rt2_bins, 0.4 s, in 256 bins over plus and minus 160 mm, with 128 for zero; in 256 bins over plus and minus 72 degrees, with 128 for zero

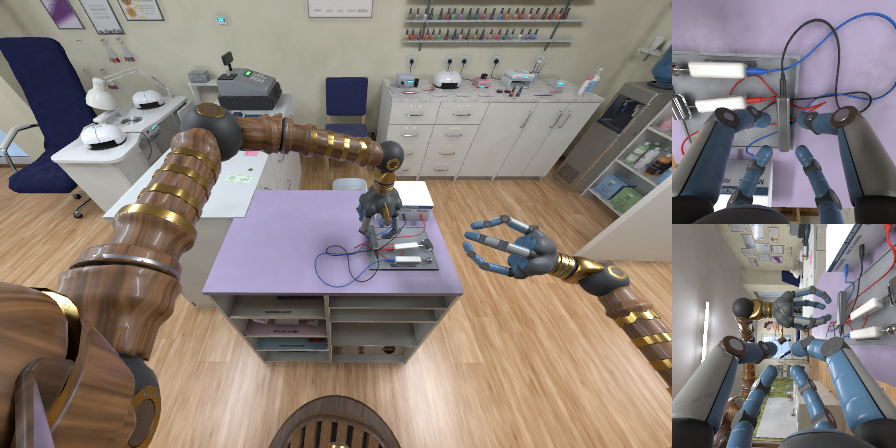R 588 -280 220, 29 96 3, -66 22 -72, 34, tips 0 -27 179, 27 0 179, 0 27 179, -27 0 179. L 693 -26 90, 0 0 -100, -84 55 0, 58, tips 0 39 179, 38 0 179, 0 -39 179, -39 0 179. Base. Camera 116 11 703, 68 12 -72, 17 -98 0

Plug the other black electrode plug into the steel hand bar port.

0 128 128 128 128 128 128 211 128 128 128 128 128 128 128 128 128 128 128 128 128 128 137 128 128 128 180 128 128 128 128 128 128 128 128 128 128 128 128 128 128 128
